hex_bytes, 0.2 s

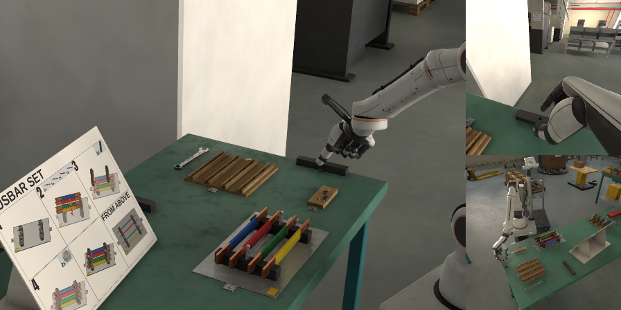R 298 869 1951, -45 85 26, 46 -3 89, 20, tips 21 37 177, 22 95 178, 9 62 106, -14 57 94, -30 55 84. Base. Camera 1772, 2 41 91, 100 -4 0

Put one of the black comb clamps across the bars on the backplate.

7B37FA880800800800DC1800800800800800800800800800800800800800800800800800800
